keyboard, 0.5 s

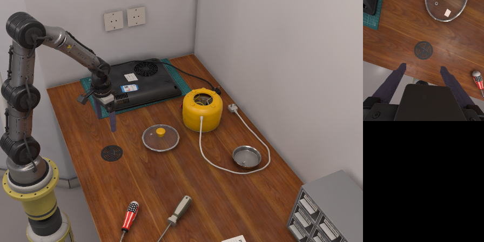R -236 1011 1059, 0 100 0, 66 0 -75, 80. Camera 1934, 2 69 73, 100 -3 0

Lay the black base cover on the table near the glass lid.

esc
